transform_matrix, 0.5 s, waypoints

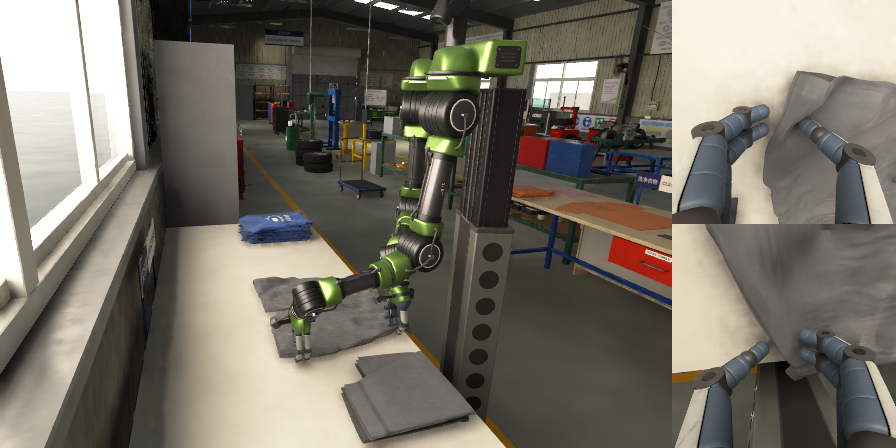R 163 122 21, 4 -12 -99, 35 -93 13, 32, tips 0 -25 146, 12 24 147, -12 24 147. L 464 292 21, 4 -11 -99, 33 -94 12, 32, tips 0 25 146, 12 -24 146, -12 -24 147. Base. Camera 366 1430 746, 0 -96 -28, -100 -1 3
right matrix: 0.936 0.350 0.043 0.163 0.353 -0.928 -0.119 0.122 -0.001 0.126 -0.992 0.021; gripper: 0.032; thumb: 0.000 -0.025 0.146; index: 0.012 0.024 0.147; middle: -0.012 0.024 0.147
left matrix: 0.943 0.331 0.039 0.464 0.333 -0.936 -0.112 0.292 0.000 0.119 -0.993 0.021; gripper: 0.032; thumb: 0.000 0.025 0.146; index: 0.012 -0.024 0.146; middle: -0.012 -0.024 0.147
base: 0.000 0.000 0.000

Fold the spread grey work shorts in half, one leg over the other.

right matrix: 0.934 0.354 0.048 0.163 0.357 -0.927 -0.112 0.121 0.005 0.122 -0.993 0.016; gripper: 0.029; thumb: 0.000 -0.023 0.145; index: 0.012 0.022 0.146; middle: -0.012 0.021 0.146
left matrix: 0.946 0.323 0.035 0.464 0.324 -0.939 -0.117 0.291 -0.005 0.122 -0.993 0.016; gripper: 0.028; thumb: 0.000 0.021 0.145; index: 0.012 -0.022 0.146; middle: -0.012 -0.022 0.147
